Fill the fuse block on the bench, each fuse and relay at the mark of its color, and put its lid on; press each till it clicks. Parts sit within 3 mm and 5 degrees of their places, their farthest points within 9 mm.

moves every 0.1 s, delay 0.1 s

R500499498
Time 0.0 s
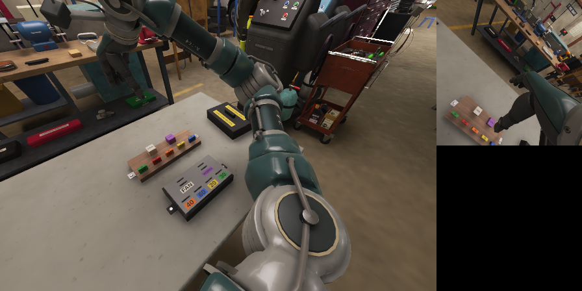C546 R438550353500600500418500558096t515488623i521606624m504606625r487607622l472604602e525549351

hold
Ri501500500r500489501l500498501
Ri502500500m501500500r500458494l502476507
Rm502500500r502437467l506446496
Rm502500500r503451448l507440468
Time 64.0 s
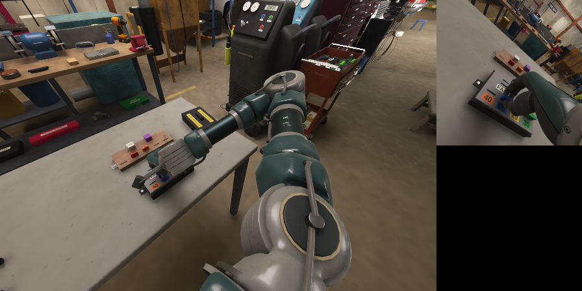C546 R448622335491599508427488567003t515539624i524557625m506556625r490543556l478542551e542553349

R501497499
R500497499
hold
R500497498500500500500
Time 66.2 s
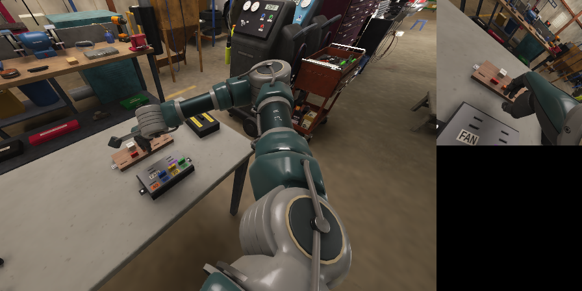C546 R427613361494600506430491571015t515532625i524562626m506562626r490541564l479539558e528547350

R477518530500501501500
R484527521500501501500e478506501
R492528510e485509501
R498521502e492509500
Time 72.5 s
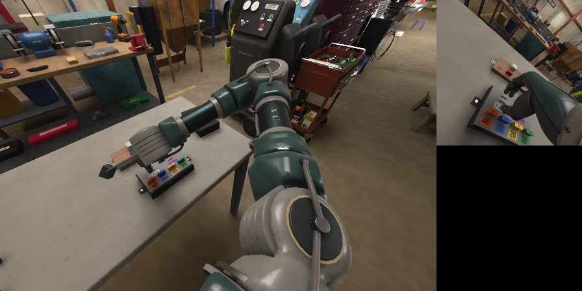C546 R435611341494600507430491571032t515523625i524570626m507570626r490541560l478541554e530546350

R480499551499500500500r500500504e498497500
R480499550r500501503l500500502e491497500
R480499551499500499500r500500502
R480499551r500500502l500500502
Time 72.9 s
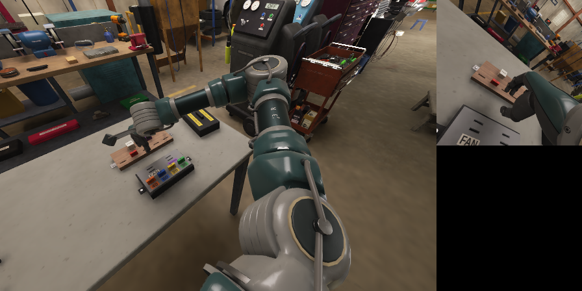C546 R427610363496600505430493571034t515522625i524572626m507571626r490541564l478540558e527544350

R480501551
R482505549500501500500
R485516541l501499501
R488527530
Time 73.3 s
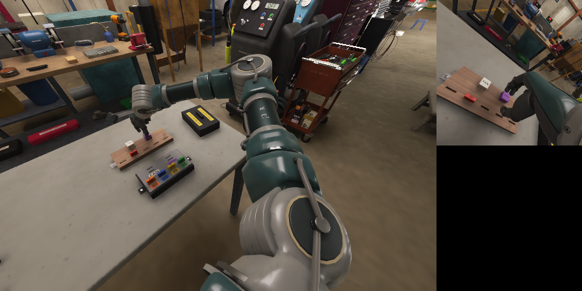C546 R419613384496600504430494572034t515522625i524572626m507571626r490541566l478539559e518545350

R494530516
R498524504
R501514498
R501506497
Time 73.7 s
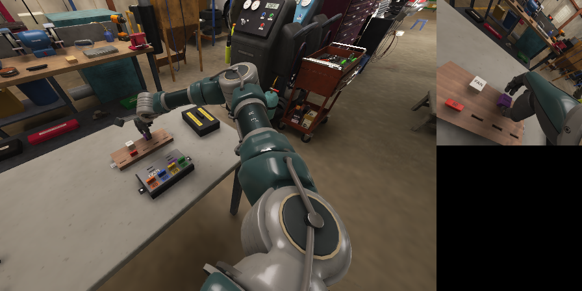C546 R417623388496600504430494572034t515522625i524572626m507571626r490541566l479539560e514549350

hold
R500501498
hold
hold
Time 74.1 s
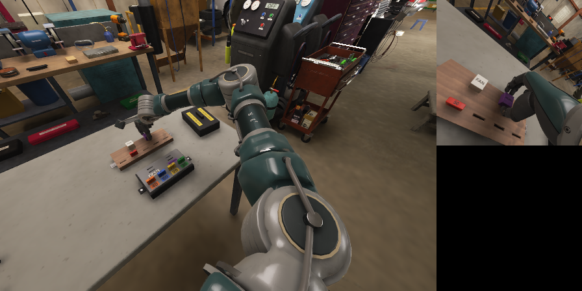C546 R417624388496600505431494572034t515522625i524572626m507571626r490541566l479539560e513550350

hold
R501499498t500506500i500493500m500494500
R502498498
Rt500506500i500492500m500494500
Rt500502499i500497499m500499499
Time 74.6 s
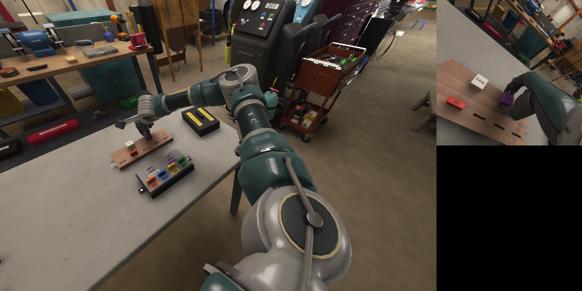C546 R418623388496600505431494572025t515526625i524566626m507566626r490541566l479539560e514550350

Rt501513496i499493497m499494497r500500499l500500499
R500498498t502525492i498488496m499490496r500500497l500500497
R500489498t503532488i498485495m499486494l501500497
R501478498i498484495r500500497
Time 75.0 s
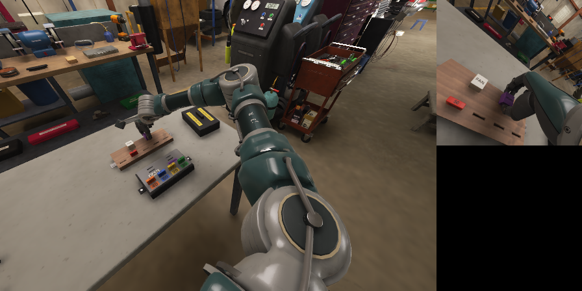C546 R418622388496600505431494572022t515528624i524565625m506565625r490541563l479539557e514549350

R504465495t504530489r500500497l501501497e508486500
R509460490500499500500e516483499
R520468478r500500497l500500498
R531483467r500500497l500500498
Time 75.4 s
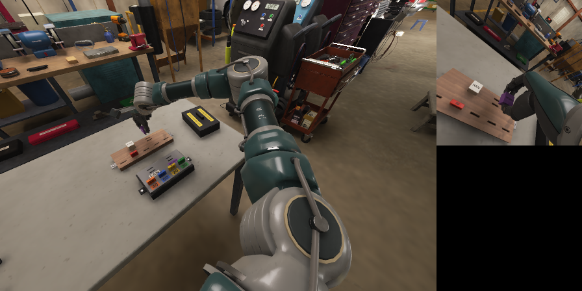C546 R422609384496600505430494571022t514528624i524565625m506565625r490541560l479540554e522544350

R537492462
R538497461
R537499460r500501498l500501499
R536501461
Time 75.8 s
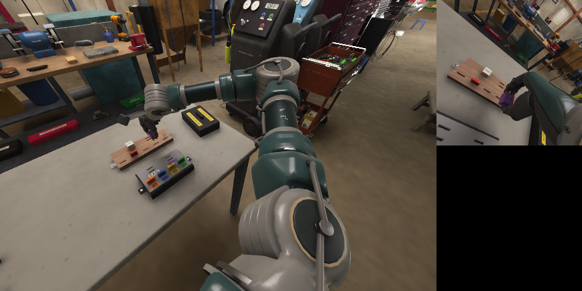C546 R437607368495600505430493571022t514528624i524565625m506565625r490541558l479540552e539546348

R535506463
R531511468r499501499l500501499
R520516478
R508518489e505501498
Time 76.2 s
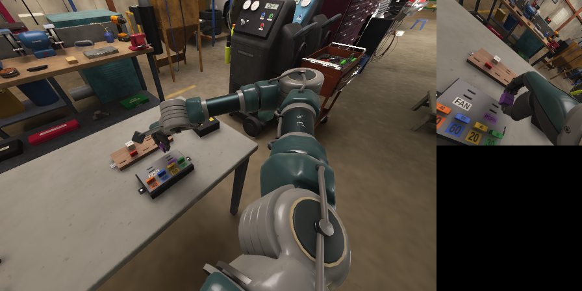C546 R449611356495600505430493571022t514528624i524565625m506565625r490542556l478541551e550551346

R501513496
R500505499
hold
R501500499
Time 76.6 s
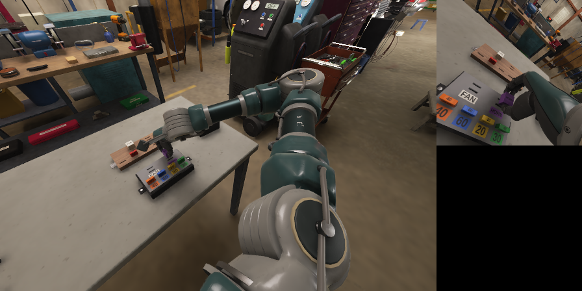C546 R450614355496600505430494571022t514528624i524565625m506565625r490542556l478541551e550550345

hold
hold
hold
R500500498500501500500
R500503497501503498500
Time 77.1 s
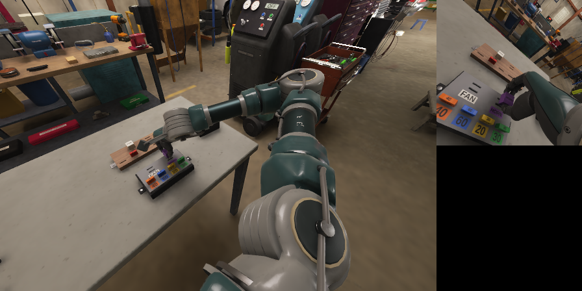C546 R450615355496600504430494572022t514528624i524565625m506565625r490542556l478541551e550550346

R499506496502504497500
R499510496
R500513498
R501515499
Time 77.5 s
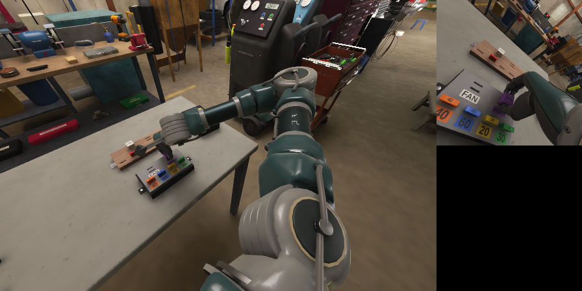C546 R450618354499600506433494574022t514528624i524565625m506565625r490542556l478541551e546550347

R501514498
R501511498
R501510498500500499500
hold
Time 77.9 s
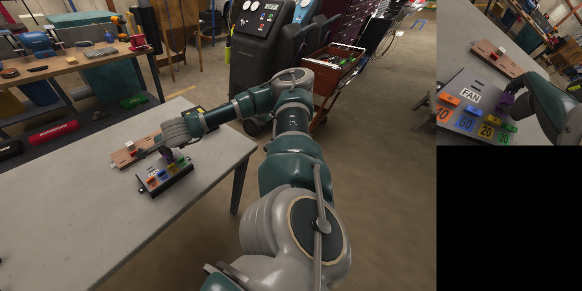C546 R449620355498600507433493574022t514528624i524564625m506565625r490542556l478541551e545550348

hold
R501504499
R501499498
R501499498
